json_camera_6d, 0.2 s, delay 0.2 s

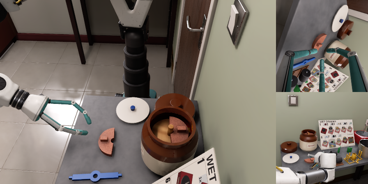R -180 124 746, 83 46 31, 54 -56 -63, 35, tips 0 -24 200, 20 12 199, -21 12 199. Camera 703, -2 -70 -72
{"arm": {"position": [-0.180, 0.124, 0.746], "rotation": [0.114, -0.689, 0.715, 0.544, -0.559, -0.625], "gripper": 0.035, "thumb": [0.000, -0.024, 0.200], "index": [0.020, 0.012, 0.199], "middle": [-0.021, 0.012, 0.199]}}

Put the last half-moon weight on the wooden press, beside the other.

{"arm": {"position": [-0.165, 0.127, 0.748], "rotation": [-0.016, -0.629, 0.778, 0.770, -0.504, -0.392], "gripper": 0.038, "thumb": [0.000, -0.026, 0.200], "index": [0.022, 0.013, 0.199], "middle": [-0.021, 0.012, 0.199]}}
